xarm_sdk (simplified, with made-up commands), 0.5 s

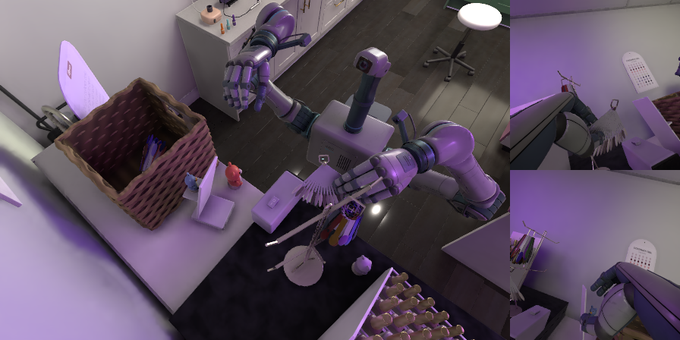R 440 -146 1650, 68 37 -63, 71 -12 70, 42, tips 15 19 122, 21 76 123, 4 76 123, -13 77 119, -27 78 107. L 482 100 1612, 62 -55 -56, -64 4 -76, 1, tips 16 -40 122, 21 -59 122, 5 -52 124, -12 -51 119, -27 -54 107. Camera 769 135 2111, -38 -33 -86, -59 81 -5
right.set_servo_cartesian([439.5, -146.3, 1649.6, 132.0, -20.5, 101.3])
right.set_gripper_position(382)
right.move_thumb(15.4, 19.3, 121.9)
right.move_index(21.3, 76.3, 123.1)
right.move_middle(4.0, 76.1, 123.1)
right.move_ring(-12.7, 76.7, 119.3)
right.move_little(-27.5, 78.4, 107.1)
left.set_servo_cartesian([481.7, 100.0, 1611.6, -126.1, -19.1, -118.1])
left.set_gripper_position(9)
left.move_thumb(15.8, -39.8, 121.8)
left.move_index(20.5, -59.5, 122.0)
left.move_middle(4.9, -52.2, 123.7)
left.move_ring(-12.4, -51.0, 119.4)
left.move_little(-27.3, -53.7, 106.7)

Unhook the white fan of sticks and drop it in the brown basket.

right.set_servo_cartesian([439.5, -146.7, 1649.6, 132.0, -20.5, 101.3])
right.set_gripper_position(381)
right.move_thumb(15.3, 19.1, 121.9)
right.move_index(21.3, 76.5, 123.1)
right.move_middle(4.2, 76.4, 123.0)
right.move_ring(-12.7, 76.2, 119.3)
right.move_little(-27.4, 78.4, 107.5)
left.set_servo_cartesian([490.8, -1.0, 1619.5, -127.8, -11.1, -135.1])
left.set_gripper_position(0)
left.move_thumb(13.9, -51.9, 116.8)
left.move_index(21.0, -54.2, 120.9)
left.move_middle(5.0, -41.7, 118.5)
left.move_little(-27.4, -54.4, 107.2)
